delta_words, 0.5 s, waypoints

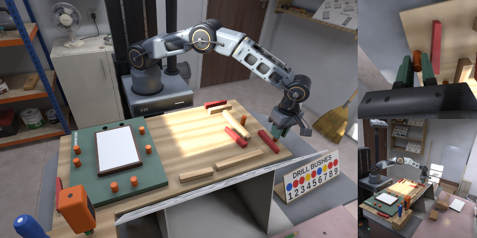R 376 515 558, 0 100 0, -94 0 -35, 18. Base. Camera 1420, 1 63 78, 100 -1 0

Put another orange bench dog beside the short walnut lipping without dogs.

R left 65 up 64 away 4 close 6 B500500500
